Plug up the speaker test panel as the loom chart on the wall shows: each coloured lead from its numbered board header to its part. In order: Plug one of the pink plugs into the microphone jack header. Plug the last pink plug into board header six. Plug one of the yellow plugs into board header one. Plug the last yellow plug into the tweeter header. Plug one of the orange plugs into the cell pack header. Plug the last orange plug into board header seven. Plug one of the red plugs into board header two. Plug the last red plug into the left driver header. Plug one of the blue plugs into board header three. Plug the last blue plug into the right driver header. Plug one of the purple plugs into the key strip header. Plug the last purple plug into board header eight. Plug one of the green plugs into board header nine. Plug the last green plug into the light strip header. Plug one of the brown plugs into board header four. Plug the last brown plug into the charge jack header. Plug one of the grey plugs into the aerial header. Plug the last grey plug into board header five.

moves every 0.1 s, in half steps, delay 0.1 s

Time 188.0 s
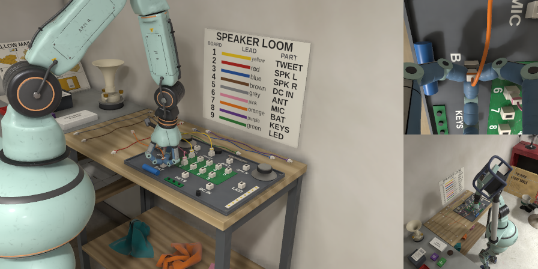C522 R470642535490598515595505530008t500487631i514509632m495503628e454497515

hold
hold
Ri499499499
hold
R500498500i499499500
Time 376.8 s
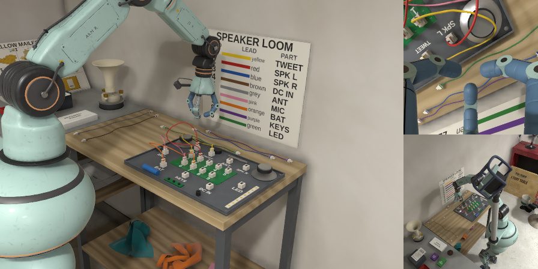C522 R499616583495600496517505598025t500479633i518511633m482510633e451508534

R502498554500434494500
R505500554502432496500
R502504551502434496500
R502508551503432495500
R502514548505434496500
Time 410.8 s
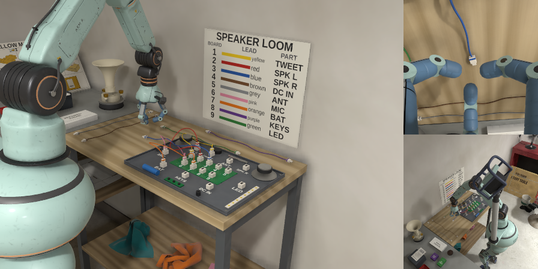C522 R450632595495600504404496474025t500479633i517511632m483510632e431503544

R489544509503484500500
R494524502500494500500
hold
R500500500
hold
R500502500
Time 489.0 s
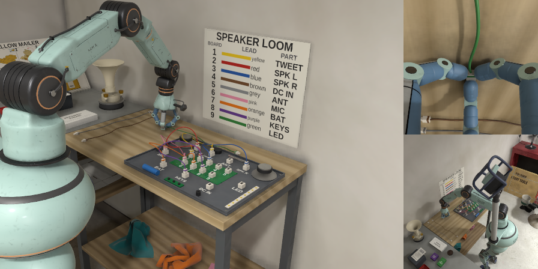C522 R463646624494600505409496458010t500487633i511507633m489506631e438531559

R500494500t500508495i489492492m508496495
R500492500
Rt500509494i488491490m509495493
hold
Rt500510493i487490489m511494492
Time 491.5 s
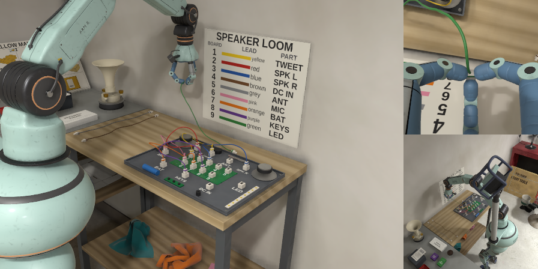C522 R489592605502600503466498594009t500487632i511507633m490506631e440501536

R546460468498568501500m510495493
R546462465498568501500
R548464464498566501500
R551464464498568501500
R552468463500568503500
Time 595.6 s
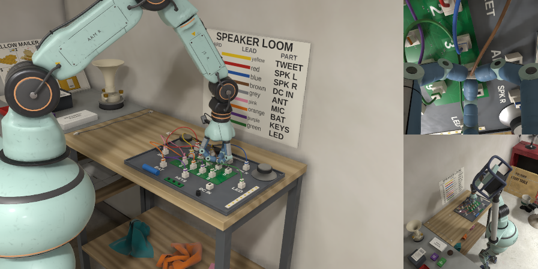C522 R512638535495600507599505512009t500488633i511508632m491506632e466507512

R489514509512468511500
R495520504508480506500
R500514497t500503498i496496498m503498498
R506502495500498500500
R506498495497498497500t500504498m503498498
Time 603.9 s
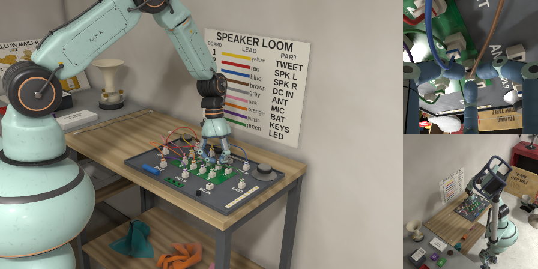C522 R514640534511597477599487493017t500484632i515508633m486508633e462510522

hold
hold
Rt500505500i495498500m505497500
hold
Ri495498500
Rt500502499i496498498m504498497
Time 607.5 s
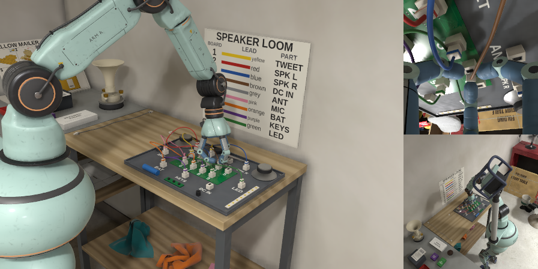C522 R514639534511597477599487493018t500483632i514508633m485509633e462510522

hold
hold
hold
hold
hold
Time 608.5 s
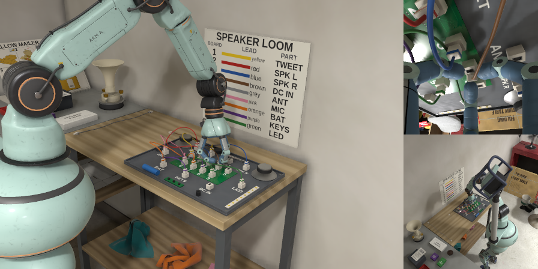C522 R514639534511597477599487493018t500483632i514508633m485509633e462510522

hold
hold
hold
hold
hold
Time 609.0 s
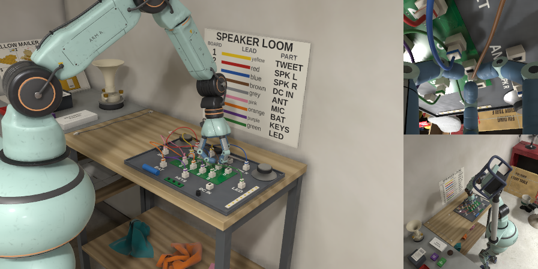C522 R514639534511597477599487493018t500483632i514508633m485509633e462510522

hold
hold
R503500500
R504500499
R506502498
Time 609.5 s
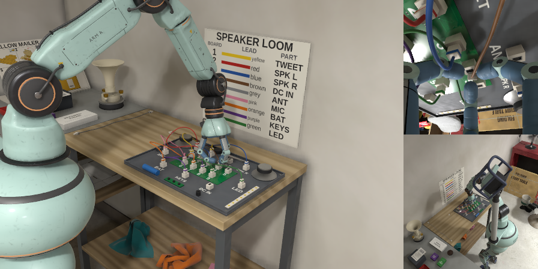C522 R514639534511597477599487493018t500483632i514508633m485509633e463510522

R506504498
hold
R502502499
hold
hold
Rt500505500i496497500m504497500
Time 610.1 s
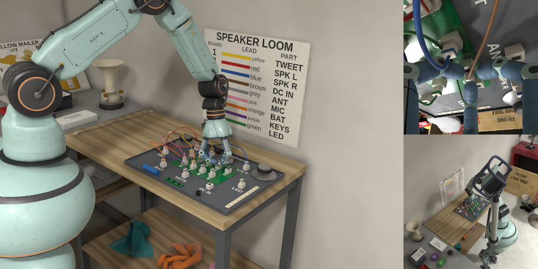C522 R515640534511597477599487493018t500483632i514508633m485509633e463511522

hold
Ri495497500m504497500
Rt500501499i497498498m502499498
Rt500506496i492495494m508496494
Rt500510494i487492490m513493491
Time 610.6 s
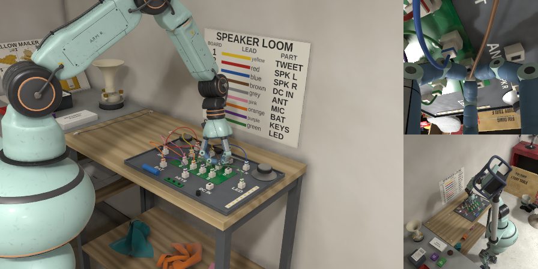C522 R515640534511597477599487493011t500486633i511507633m488507633e463511522

Rt500511493i486492489m514492490
hold
Rt500509494
R500504503
hold
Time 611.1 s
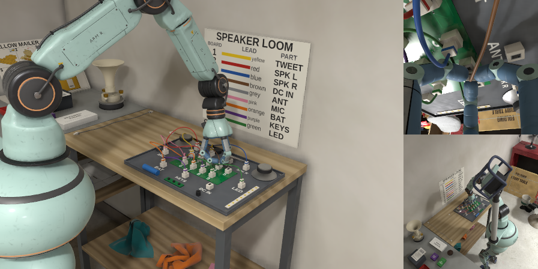C522 R515640533511597477599487493008t500488632i510507632m490506632e463511522

hold
Rt500506496i491493493m509495494
Rt500503498i495495496m505497497
Rt500502499i496496497m504497498
hold
Rt500504498i495496496m505497497
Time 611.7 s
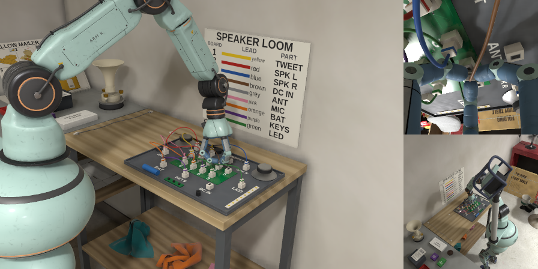C522 R515640534511597477599487493009t500487632i510507633m489506632e463511522

Rt500503498i495496497m505498498
hold
R500504500
Rt500504498i495496496m505497497
R500506500
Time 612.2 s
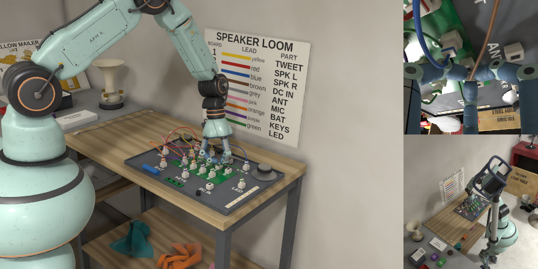C522 R515640534511597477599487493009t500487632i510507633m489506632e463511522

Rt500503498m504498498
R502506499t500503499i496496497
Ri496497497
Rm503498499
R500506500t500502499i497497498
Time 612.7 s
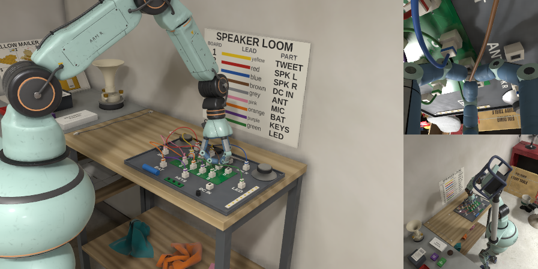C522 R516640534511597477599487493009t500487632i510507633m489506631e463511522

hold
Rm503499500
hold
R500508497
hold
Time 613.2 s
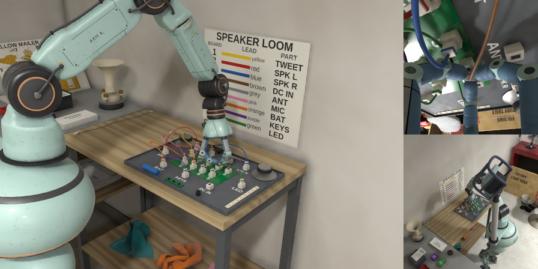C522 R516640534511597477599487493010t500487632i511507633m489506632e463511522

R500508497m502499499
hold
hold
R502502499t500504499i495496497m505497498
R503498500t500504498i494496496m505497497
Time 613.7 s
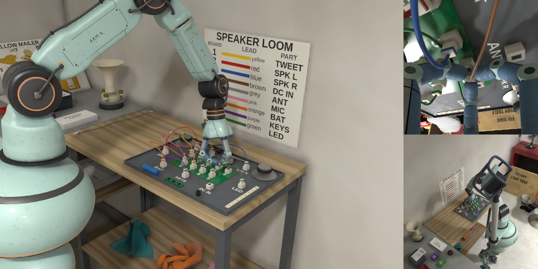C522 R516640533511597477599487493010t500487632i511507632m489507632e463511522

R503492500
R502488499501498502500m505497497
R499488496510488505500
R498490494519478510500
R499490496523472514500
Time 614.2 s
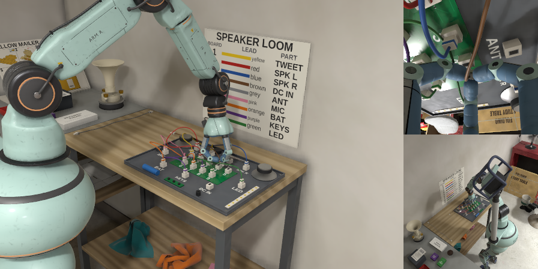C522 R516638533509598482600490499007t500487632i509506632m491505631e463508518

R500490497524470516500
R497496497523470517500
R497500497520470517500
R502502499516476512500
R500504500509486508500
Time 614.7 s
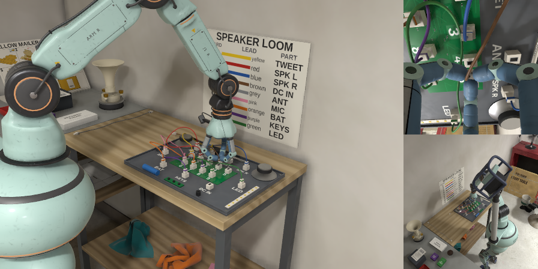C522 R515636533496600503597503525007t500487632i509506632m491505631e466507511

R500504500504494505500
hold
hold
R502496499
R503496500500500503500
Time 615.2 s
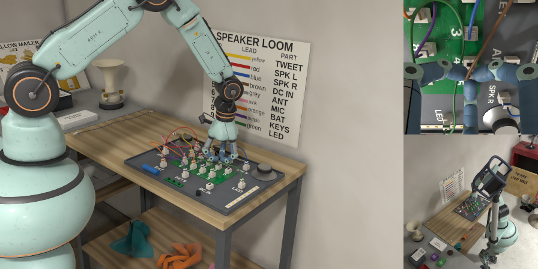C522 R515637533493600506595505529007t500487632i509506632m491505631e467508510

R501496502501500510500
R498498504502500517500
R498500504501500520500
R498502504500500518500
R500502503501500513500
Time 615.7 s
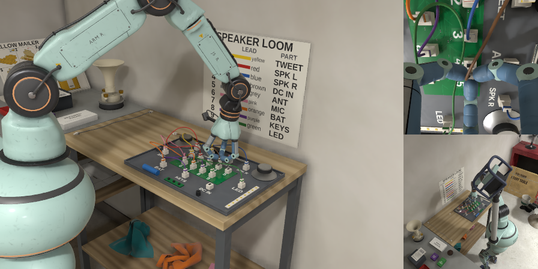C522 R515636534481598507594516530007t500487632i509506632m491505631e470513510

R498502501
hold
hold
R500500500505500496500
R497500500510500494500
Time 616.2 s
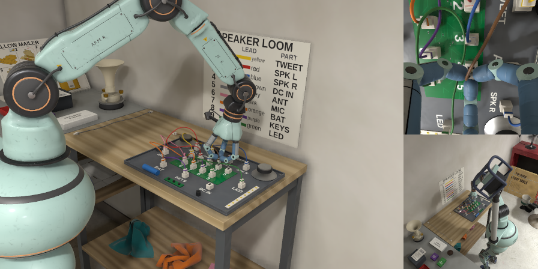C522 R514636534477597507593519530007t500487632i509506632m491505631e471513510

R497500500510500494500
R499502498509500495500
hold
hold
hold
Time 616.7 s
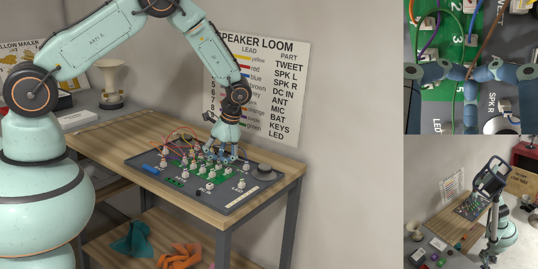C522 R514636534482597515594513531007t500487632i509506632m491505631e470511508

R498500501500506500500
R500500503500510500500
R501502502
R500502500500502500500
R500504500
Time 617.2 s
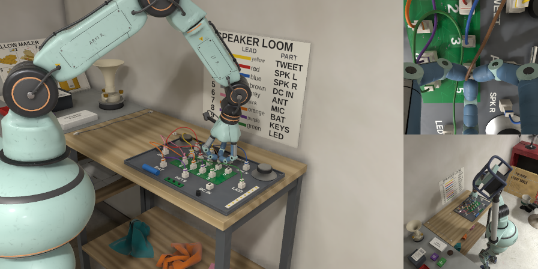C522 R514637535482597515595513527007t500487632i509506632m491505631e470511508

hold
hold
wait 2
R502500499
hold
hold
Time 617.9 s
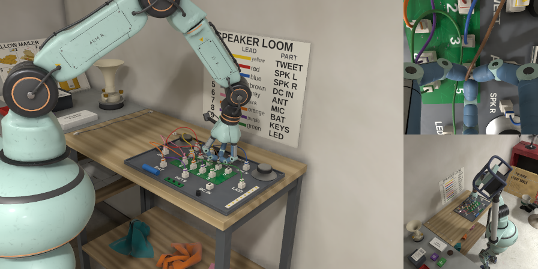C522 R514637535482597515596513526007t500487632i509506632m491505631e470511508

R499502498
R499504498
hold
hold
Rt500506496i493495495m506497496
R501504502500498500500
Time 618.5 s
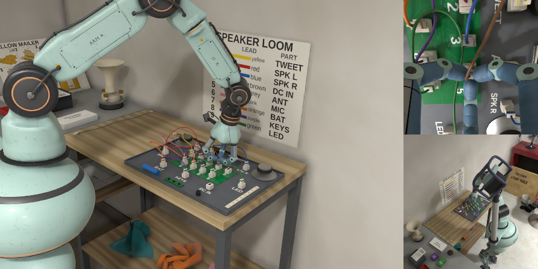C522 R514637534482597515596513526007t500487632i510506632m491505631e471511508

Rm506496496
R500506500500498500500i492495495
hold
R500508500
hold
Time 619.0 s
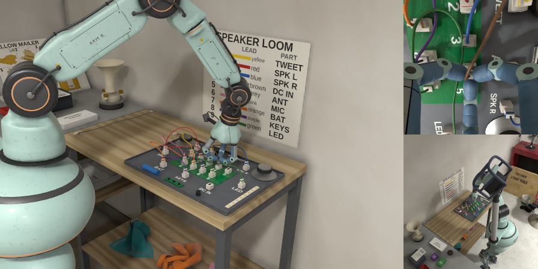C522 R514637534482597515595513528007t500487632i510506632m491505631e471512508

hold
R503508500t500508496i491495494m508496495
R503510500t500509495i490494493m509496494
R503512500
hold
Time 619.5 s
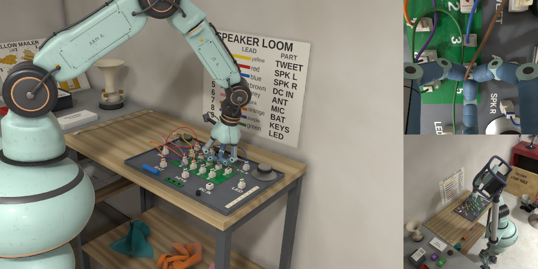C522 R514638534482597515595513528007t500487632i510505632m491505631e471512508

R503514500
hold
R503514503
R503514503
hold
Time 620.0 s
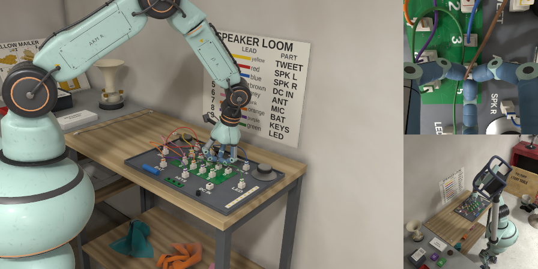C522 R514638534482597515595513528007t500486633i510505631m491504630e471512508

hold
R505512503
R505510503
R505508503
R507506505
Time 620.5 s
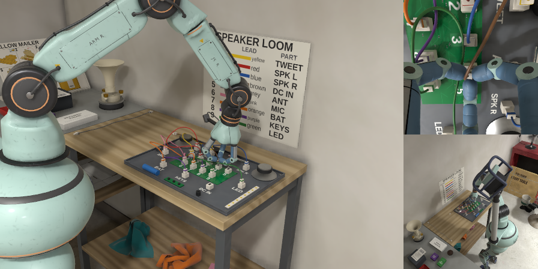C522 R514638534482597515595513528007t500486633i510505631m491504631e471512508

hold
R505506503
hold
hold
R505508503498500504500
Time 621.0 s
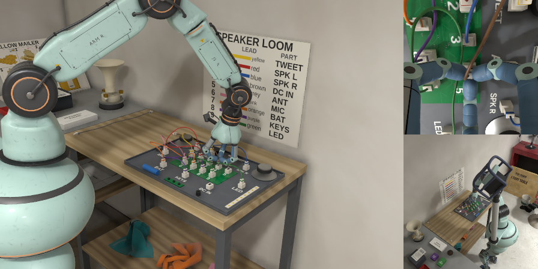C522 R514637534482597515595513528007t500486633i510505632m491504631e471512508

R507508502497500508500
R507508502497500508500
R505508503497500508500
R504508502498500510500
R504508502498500510500
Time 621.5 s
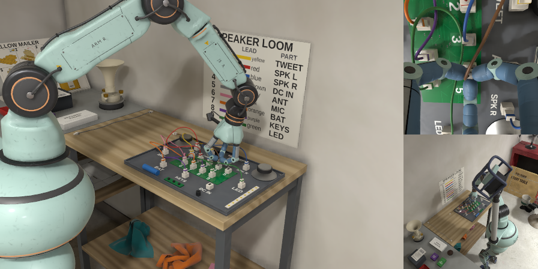C522 R515637534473596512594522527007t500486633i510505632m491504631e473516509

hold
R501508502498500501500
hold
hold
R501506502t500508495i491495493m507496495
